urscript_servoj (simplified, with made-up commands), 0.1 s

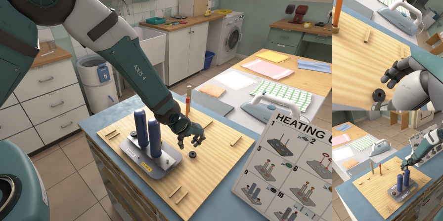R joints 13 37 115 -5 10, 590 -100 74, -3 12 -99, 93 -36 -7, 37, tips 15 21 125, 24 73 125, 6 73 125. Torso joints 709. Base. Camera 204 -392 592, 55 58 -60, 72 -69 -2
servoj([0.2242, 0.6460, 2.0012, -0.0897, 0.1812])
rq_move(156)
set_thumb([0.015, 0.021, 0.125])
set_index([0.024, 0.073, 0.125])
set_middle([0.006, 0.073, 0.125])
set_torso([0.709])
set_base([0.000, 0.000, 0.0000])

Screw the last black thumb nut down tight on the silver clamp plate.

servoj([0.2579, 0.6628, 2.0025, -0.1101, 0.1941])
set_thumb([0.015, 0.020, 0.124])
set_base([0.000, 0.000, -0.0001])
